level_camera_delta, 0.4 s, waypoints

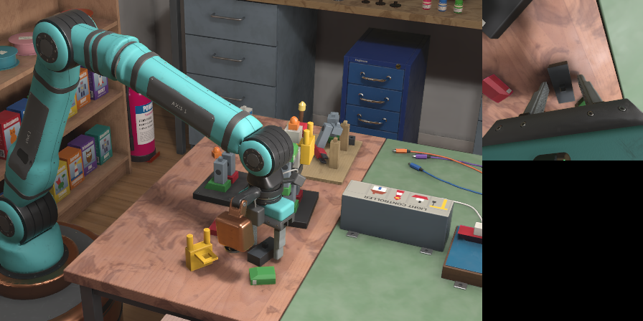R 49 914 1315, 0 100 0, 78 0 -63, 57. Camera 937, 0 48 88, 100 0 0

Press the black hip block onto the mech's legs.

R500506500
